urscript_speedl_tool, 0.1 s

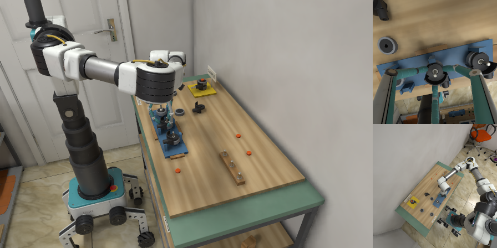R -116 707 1004, 0 100 0, -44 0 -90, 41, tips 0 -27 198, 24 14 199, -23 14 199. Base. Camera 782, -2 59 81, 100 3 0

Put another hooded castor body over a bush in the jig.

speedl(in_tool([0.000, 0.000, 0.000, 0.00, 0.00, 0.00]), a=5)
rq_move(215)
set_thumb([-0.005, -0.069, 0.011])
set_index([0.109, 0.062, 0.040])
set_middle([-0.101, 0.045, 0.035])
set_base([0.000, 0.000, 0.00])
